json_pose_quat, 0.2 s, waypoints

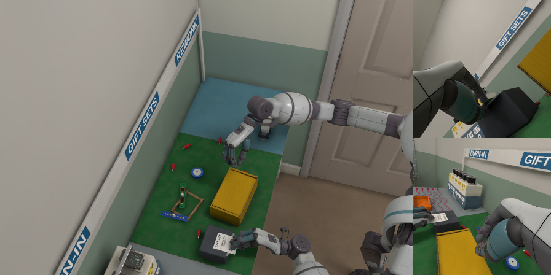R 764 45 206, -14 41 -90, 61 75 24, 4, tips 21 46 153, 30 70 155, 6 71 154. L 644 332 78, 79 52 -34, -36 -5 -93, 2, tips 22 -46 154, 30 -72 155, 6 -66 155. Camera 378 973 1686, 30 -53 -79, -90 -43 -5
{"right": {"position": [0.764, 0.045, 0.206], "rotation": [0.134, -0.305, -0.927, -0.175], "gripper": 0.004, "thumb": [0.021, 0.046, 0.153], "index": [0.030, 0.070, 0.155], "middle": [0.006, 0.071, 0.154]}, "left": {"position": [0.644, 0.332, 0.078], "rotation": [0.527, -0.687, 0.443, -0.232], "gripper": 0.002, "thumb": [0.022, -0.046, 0.154], "index": [0.030, -0.072, 0.155], "middle": [0.006, -0.066, 0.155]}}

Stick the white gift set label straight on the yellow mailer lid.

{"right": {"thumb": [0.022, 0.045, 0.153], "middle": [0.006, 0.071, 0.155]}, "left": {"gripper": 0.000, "thumb": [0.021, -0.050, 0.154], "index": [0.030, -0.067, 0.155], "middle": [0.006, -0.065, 0.155]}}
